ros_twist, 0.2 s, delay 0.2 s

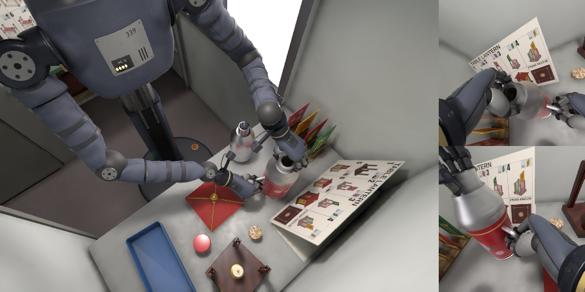R 498 197 113, 0 77 -64, 100 0 1, 0, tips 15 39 123, 23 48 125, 7 48 125, -10 41 60, -22 41 55. L 529 266 256, 0 0 -100, -93 -36 0, 50, tips 15 -17 124, 21 -82 125, 4 -83 125, -13 -78 122, -27 -81 109. Base. Camera 690 -97 1064, -38 24 -89, 58 82 -2

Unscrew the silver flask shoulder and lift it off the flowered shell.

right_twist: {linear: {x: 0.000, y: 0.000, z: 0.000}, angular: {x: 0.00, y: 0.00, z: 0.00}}
right_gripper: {position: 0.000}
right_thumb: {thumb_x: 0.000, thumb_y: 0.000, thumb_z: 0.000}
right_index: {index_x: 0.000, index_y: 0.000, index_z: 0.000}
right_middle: {middle_x: 0.000, middle_y: 0.000, middle_z: 0.000}
right_ring: {ring_x: 0.000, ring_y: 0.000, ring_z: 0.000}
right_little: {little_x: 0.000, little_y: 0.000, little_z: 0.000}
left_twist: {linear: {x: -0.002, y: 0.000, z: 0.004}, angular: {x: 0.00, y: 0.00, z: 0.00}}
left_gripper: {position: 0.035}
left_thumb: {thumb_x: -0.006, thumb_y: 0.031, thumb_z: 0.019}
left_index: {index_x: 0.000, index_y: -0.025, index_z: 0.010}
left_middle: {middle_x: 0.003, middle_y: -0.009, middle_z: 0.003}
left_ring: {ring_x: 0.000, ring_y: 0.007, ring_z: 0.000}
left_little: {little_x: 0.000, little_y: 0.007, little_z: 0.000}
cmd_vel: {linear: {x: 0.000, y: 0.000}, angular: {z: 0.00}}
